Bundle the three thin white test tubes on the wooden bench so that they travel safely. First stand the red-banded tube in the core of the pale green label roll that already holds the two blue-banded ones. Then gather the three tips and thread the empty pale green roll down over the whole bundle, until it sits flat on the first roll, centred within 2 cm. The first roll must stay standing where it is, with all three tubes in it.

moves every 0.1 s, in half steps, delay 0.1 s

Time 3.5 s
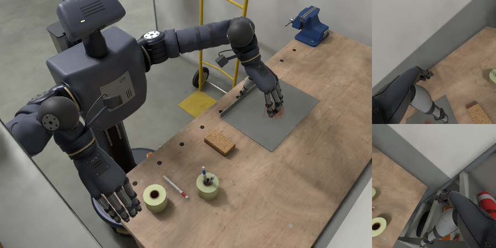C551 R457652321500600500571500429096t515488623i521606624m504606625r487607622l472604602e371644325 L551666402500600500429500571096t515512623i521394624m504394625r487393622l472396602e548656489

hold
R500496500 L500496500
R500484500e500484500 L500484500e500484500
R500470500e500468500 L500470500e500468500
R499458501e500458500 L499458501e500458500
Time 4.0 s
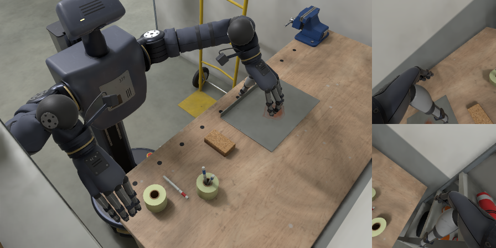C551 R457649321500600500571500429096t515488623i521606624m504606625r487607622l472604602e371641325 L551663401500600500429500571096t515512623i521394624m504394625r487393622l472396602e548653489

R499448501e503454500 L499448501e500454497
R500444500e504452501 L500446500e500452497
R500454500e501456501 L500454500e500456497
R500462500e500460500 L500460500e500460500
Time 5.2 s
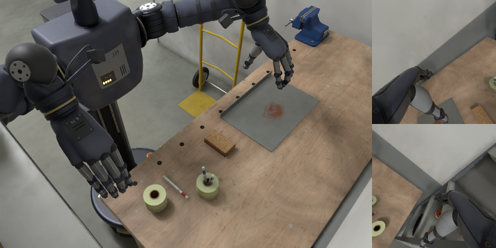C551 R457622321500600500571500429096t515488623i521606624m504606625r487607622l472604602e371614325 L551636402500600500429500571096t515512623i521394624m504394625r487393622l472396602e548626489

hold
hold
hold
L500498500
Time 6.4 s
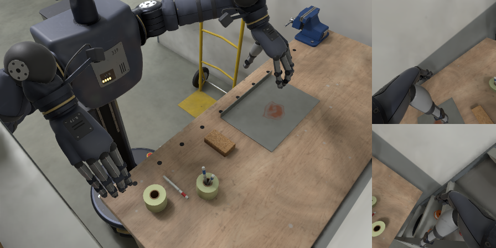C551 R457622321500600500571500429096t515488623i521606624m504606625r487607622l472604602e381626321 L551636401500600500429500571096t515512623i521394624m504394625r487393622l472396602e548626489

hold
hold
hold
hold
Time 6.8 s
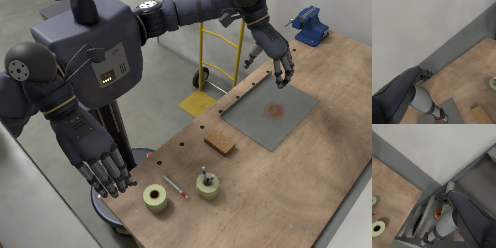C551 R457622321500600500571500429096t515488623i521606624m504606625r487607622l472604602e383628320 L551637401500600500429500571096t515512623i521394624m504394625r487393622l472396602e548626489

hold
Ri498500500m500487500r500495501
Ri496500500m500461491r500472499l501485506
Ri495500500m501444468r501440477l505454502
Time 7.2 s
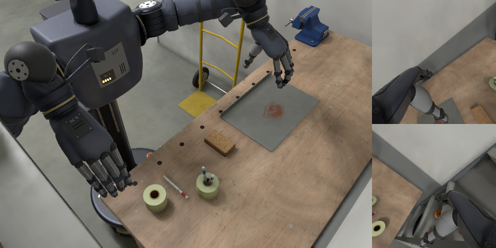C551 R457622321500600500571500429096t515488623i520606624m504598625r487603622l472604602e383628320 L551636401500600500429500571096t515512623i521394624m504394625r487393622l472396602e548626489

Rm502454454r502442452l507437477
Ri498500500m502477460r505467448l506453454
Rm501494479r503492468l504482458
Rr500499492l500499479
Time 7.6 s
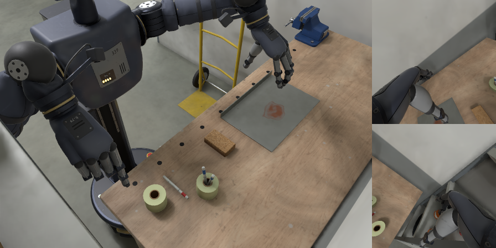C551 R457622321500600500571500429072t515488623i516604624m506544578r490540573l478537573e383628320 L551636402500600500429500571096t515512623i521394624m504394625r487393622l472396602e548626489

Rr500500498l501500496
Rr499500498l501500497 Lt504491501i500499499m500510500r499487495l497495497
Lt503489502i501502501m500515501
Rl500500499 Lt503488501i501504501m499514501r499489495l498495496
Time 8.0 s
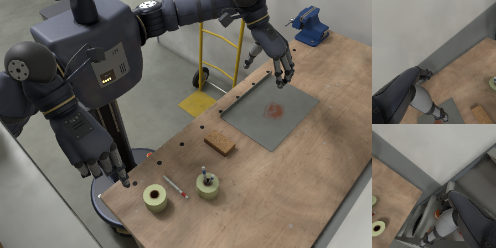C551 R457622321500600500571500429072t515488623i515605624m506544575r490540567l479538561e383628320 L551636401500600500429500571095t517507624i521395624m504399625r487386619l470393601e548626489

Rl500501500 Lt501488500i500507502m499514500r499496498l499496497
Li500504501m500514499
Li500504501m501514498l499497498
Li500503500m501514497
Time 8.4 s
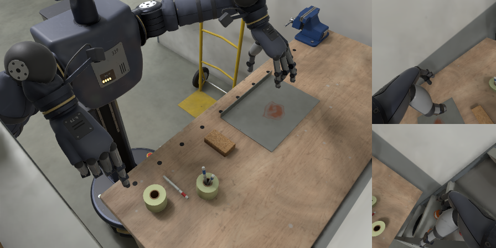C551 R457622321500600500571500429072t515488623i515605624m506544575r490540567l479539560e383628320 L551636402500600500429500571067t519493625i522401626m504420625r486379616l469389598e548626489

Li500503500m501513496
Li500503500m500513496
Li500505500m500512495
Li500505500m500512494
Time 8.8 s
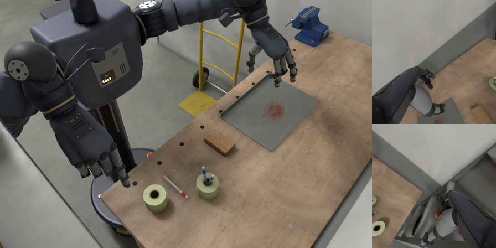C551 R457622321500600500571500429072t515488623i515605624m506544575r490540567l479539560e383628320 L551636402500600500429500571058t519493624i522405626m504435621r486379616l469388597e548626489

Li500505500m500512494
Li499505500m501511493
R501506501500498500500t500506502i500494502 Li499505499m501510492
R506518508500492500500t500512501i500489501e493508499 Lm500510492
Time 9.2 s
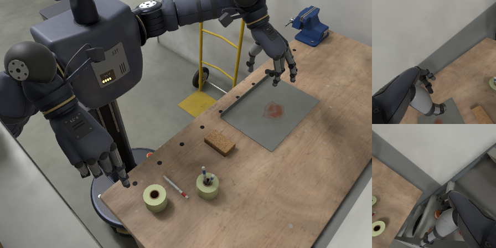C551 R457623321500600500571500430070t515489623i516604624m506544575r490540567l479539560e383628320 L551636402500600500429500571046t519493624i521413626m506451611r486379616l469388597e548626489

R515536516503484500500i500488501e479508500 Lm500509492
R526562528503474500500t500511499i500489496e470514500 Lm499508491
R532580536503464500500t500509495i500488489e476526500 Li500501500m501508491
R535588539506460500500t500511489i500487483 Lm501507490
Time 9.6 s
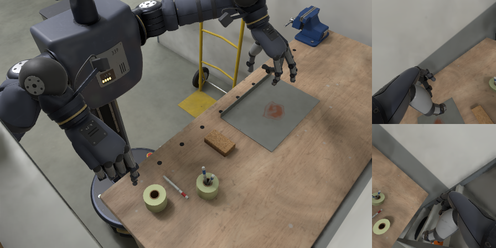C551 R461633326499600501581501441049t515502624i516589623m506544575r490540567l479539560e380630320 L551636402500600500429500571040t519493625i521414625m505462601r486379616l469388597e548626489

R536590540506460500500t501511484i501489487 Lm501506490
R538592542506460500500t501510487i501490493 Lm500504491
R539592543506458500500t501512492i501491498e511562499 Lm500502493
R538592542504458498500t501510497i501494499e514560502 Lm500500495
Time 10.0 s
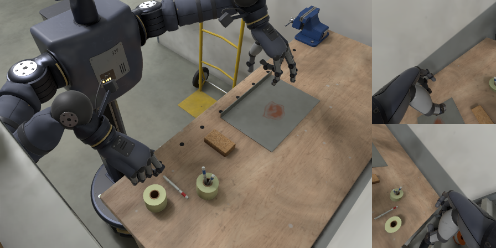C551 R469652335498600505595503468027t517517608i516573608m506544575r490540567l479539560e379640320 L551636401500600500429500571036t519493625i521415625m506469589r486379616l469388597e548626489

R538592542504460498500t500502499l500500499e513552504 Lm500499495
R538592542506460500500t500503499i501493498m500500498r500501498l500500498 Lm500499496
R536590540506460500500t499500500i500499500m500500499r500501500l500499500 Lm500499496
R538592542506458500500t500503500 Lm500499496
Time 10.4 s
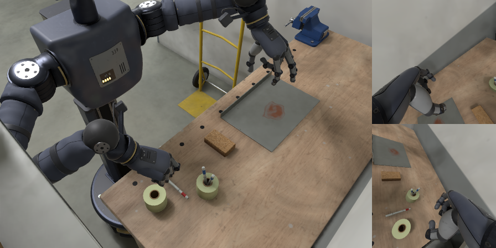C551 R478672344496600508600504499017t517523606i518566607m506543574r490540565l478539559e383651320 L551636402500600500429500571036t519493625i521415625m506468583r486379616l469388597e548626489

R538592542504458498500t500504499i500497499r500500499l501500500 Lm500499496
R538592542504460498500t501501500i500501500m500500501r500499500l501500500 Lm500499497
R535590539506462500500
R530590535506462500500r500500501
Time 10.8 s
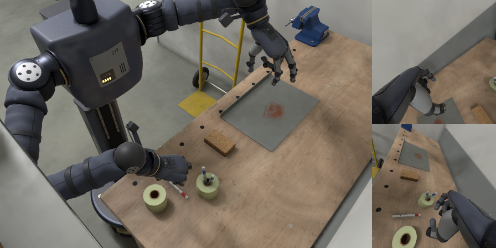C551 R486693353494599510595503530014t517526606i517566607m506543574r490540566l479539559e390663323 L551636401500600500429500571037t519493625i521415625m506466578r486379616l469388597e548626489

R524590527504462498500
R514588515504464498500
R505586507504466498500
R501584501503468500500
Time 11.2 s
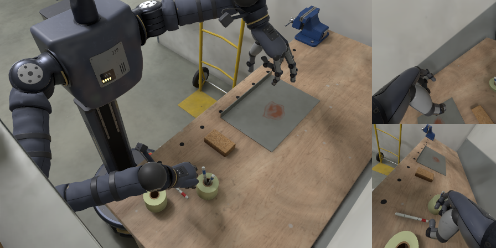C551 R490714358491599511582501558016t517525606i517568607m506543574r490540566l479539560e398674328 L551636402500600500429500571037t519493625i521415625m506466578r486379616l469388597e548626489

R500572500501472499500e519522515
R500552500501480499500
R500532500501488499500
R499514501500494500500
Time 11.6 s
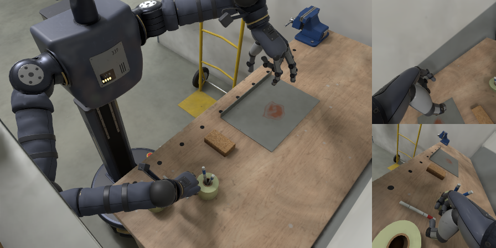C551 R490726358489599511572500569016t517525606i517568607m506543574r490540566l479539560e401678330 L551636401500600500429500571037t519493625i521415625m506466578r486379616l469388597e548626489

hold
hold
hold
R496506502
R493514505
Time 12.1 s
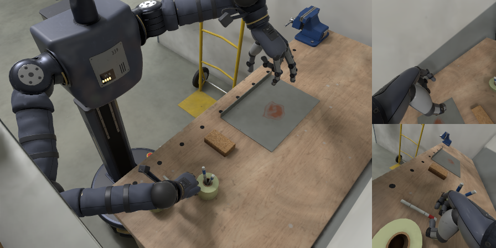C551 R490727359489599511571500571016t517525606i517568607m506543574r490540566l479539560e401679331 L551636402500600500429500571037t519493625i521415625m506466578r486379616l469388597e548626489

R492526506
R495534506
R496538504
R499532501
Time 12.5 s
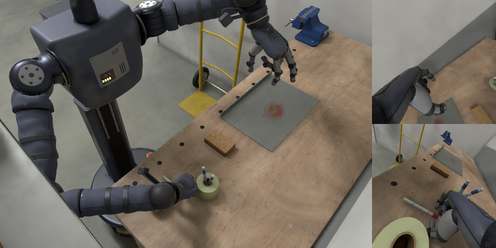C551 R489732360489599511571500571016t517525606i517568607m506543574r490540566l479539560e400681332 L551636402500600500429500571037t519493625i521415625m506466578r486379616l469388597e548626489

R500522500
R500512500
hold
hold
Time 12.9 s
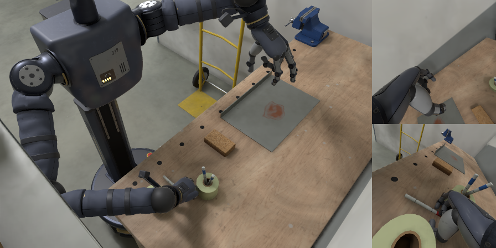C551 R488737360489599511571500570016t518525606i517568607m506543574r490540566l479539560e401683333 L551636402500600500429500571037t519493625i521415625m506466578r486379616l469388597e548626489

Rt499500501
hold
Rt500504501i500497501
R500502500t500505501i500496501
Rt500505500i500495500
R500502500i501495500
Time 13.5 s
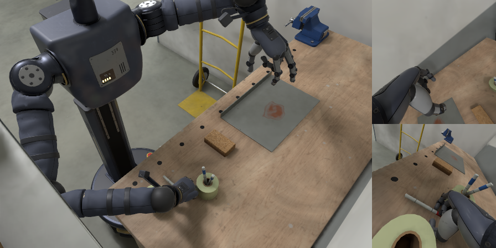C551 R488737360489599511571500570013t517527606i517566608m506543574r490540566l479539560e400683333 L550636402500600500429500571037t519493625i521415625m506466578r486379616l469388597e548626489

Ri501495500
R500500500t500502500i501495500
Rt500502500i500495500
Rt500503500i500495500
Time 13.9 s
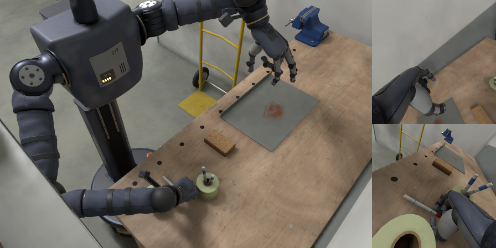C551 R489737360489599511571500571006t518531606i519560608m506543574r490540566l479539560e401683333 L551636402500600500429500571037t519493625i521415625m506466578r486379616l469388597e548626489

Rt500503500i500495500
Rt500504500i501495500
R497502500i501495500
Rt500500499i500499499r500500499
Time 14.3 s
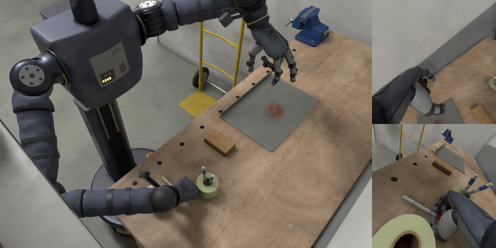C551 R489737360489599511571500571000t517534606i519555608m506543574r490540566l479539560e401683333 L551636402500600500429500571037t519493625i521415625m506466578r486379616l469388597e548626489

Rt501503498i501497497m500500498r500500497l500501498
R500502500t501506497i501494496m500500497l500500497
Rt501506497m500500497r500500497l501500497
R500500500t501507497i501494497m500500497r500500497l501500497
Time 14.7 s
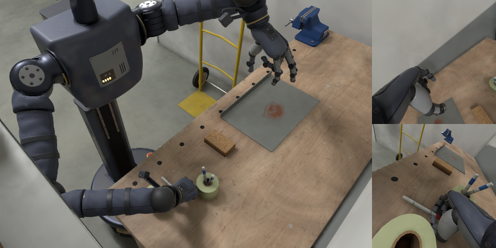C551 R488737360489599511571500571000t518535606i519554607m506543572r490540564l479539557e401683333 L551636402500600500429500571037t519493625i521415625m506466578r486379616l469388597e548626489

Ri501494497m500500497r500500497
Rm500500497r500500497l500500498
Rm500500497r500500497l500500498
L499502499
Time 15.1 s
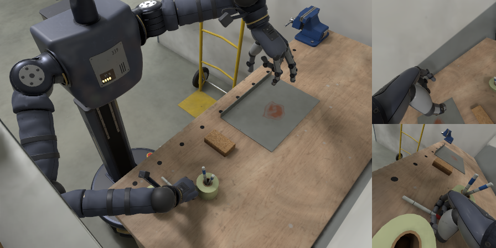C551 R488737360489599511571500571000t518535606i519554607m506544568r490540560l479539554e400683333 L551636402500600500429500571037t519493625i521415625m506466578r486379616l469388597e548626489

R500494500m500500497r500501497l500501498 L494512497493498505500
R500486500 L488526495486496509500
R500464500m500500497 L480548493477494517500
R500444500m500501498r500501499l500501499 L471566490466492523500
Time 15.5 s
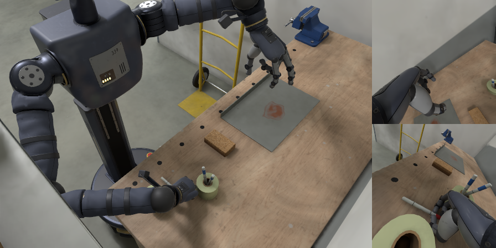C551 R488735360489599511571500571000t518535606i519554607m506544565r490541557l479540552e400682332 L549640400495600493428502569037t519493625i521415625m506466578r486379616l469388597e548631493

R500422500 L467576489461492529500
R501408501 L464580489458492529500
R506402503494502497500m500501499r499501499l500501499 L463582488456490531500
R511406502487504494500 L461584487456490531500
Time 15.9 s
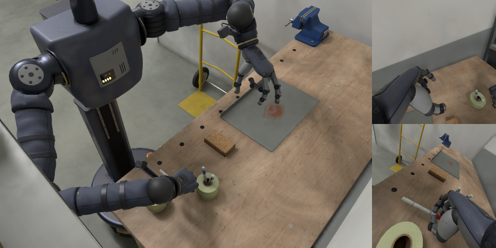C551 R489717360490599510571500570000t518535606i519554607m506545563r490541557l478541551e401675329 L541657396477590464423506563037t519493625i521415625m506466578r486379616l469388597e545643507

R519410503475506486500 L462584485458490529500
R527416506465508479500e513450482 L462586485459490531500
R534422507459508474500 L462584485459490531500
R537426506456508474500 L464582486458490529500
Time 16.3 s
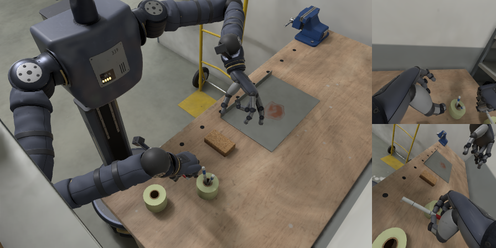C551 R494698360502599489575506566000t518535606i519554607m506545563r490542556l478542551e404665325 L532674392463568436417506555037t519493625i521415625m506466578r486379616l469388597e540653517

R532438507459510477500 L470578489462492528500
R527450506463510478500 L475574491467492524500e472576510
R524462506463508478500 L481570494469492523500e461588508
R523476504463506478500 L488568495469492523500e441606512
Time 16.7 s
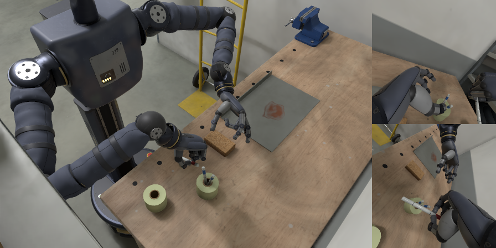C551 R502685360517590460581511558000t518535606i519554607m506545563r490542556l478542551e410659325 L525690389456540419413504549037t519493625i521415625m506466578r486379616l469388597e533670519

R522486506462508477500 L494568500470492521500
R522490506459510474500 L497560503477494517500
R524492506455510473500 L500546503485494511500
R526496504455510473500 L501524501492496506500
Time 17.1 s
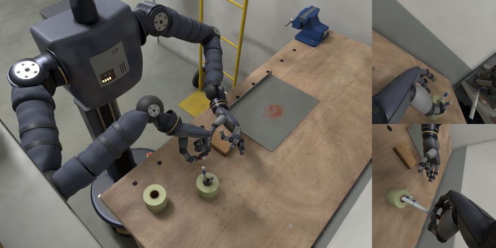C551 R507681360528570434586512549000t518535606i519554607m506545563r490542556l478542551e416659327 L524702389456517412411500545037t519493625i521415625m506466578r486379616l469388597e517691521

R526498504455510473500
R524496503455510473500
R524494503456508474500
R519496503465506479500
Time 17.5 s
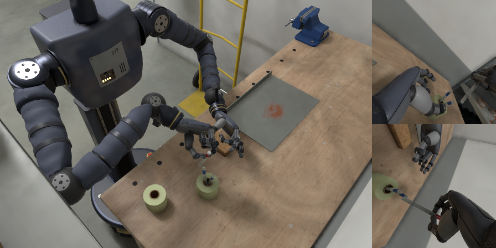C551 R512679360533542415591509540000t518535606i519554607m506545563r490542556l478542551e422662331 L524704389457514411410500544037t519493625i521415625m506466578r486379616l469388597e515693521

R513498501477504487500
R506500500488502492500
hold
hold
